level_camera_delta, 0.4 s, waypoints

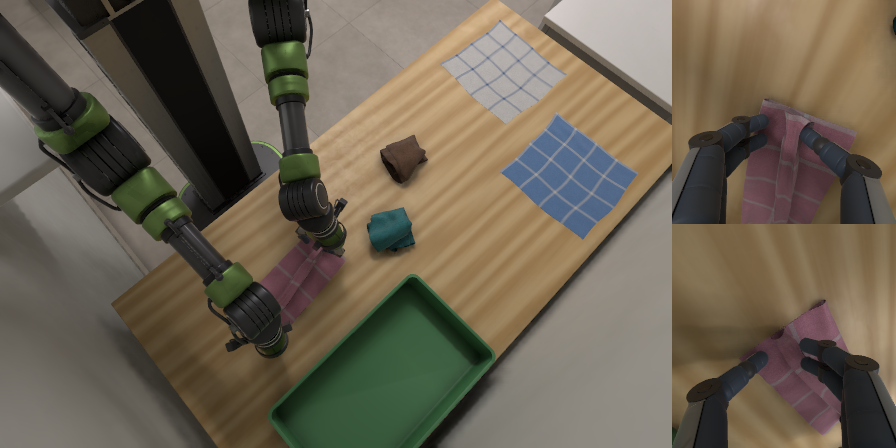R -141 942 97, -13 95 30, -36 -32 87, 34, tips 0 -26 145, 12 25 147, -12 25 146. L -36 943 284, -17 98 11, 82 21 -53, 34, tips 0 26 145, 12 -25 147, -12 -25 146. Base. Camera 1750, 1 94 33, 100 -1 0

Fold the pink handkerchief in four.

R508497492494502497501t500499500i500501500m500501500 L513495490500500500501t500500500i500500500m500499500 B500500500
